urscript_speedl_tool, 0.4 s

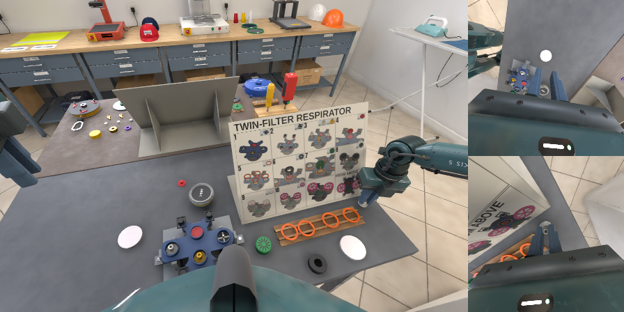R 408 539 352, 0 100 0, 99 0 -12, 11. L -334 251 214, 0 100 0, -42 0 91, 18. Base. Head 0 45. Camera 570, 0 70 71, 100 0 0

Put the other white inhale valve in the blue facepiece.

speedl(in_tool([-0.067, -0.155, -0.078, 0.00, 0.00, 0.00]), a=5) # right
rq_move(236) # right
speedl(in_tool([0.000, 0.000, 0.000, 0.00, 0.00, 0.00]), a=5) # left
rq_move(212) # left
set_base([0.000, 0.000, 0.000])
set_head([0.00, 0.00])
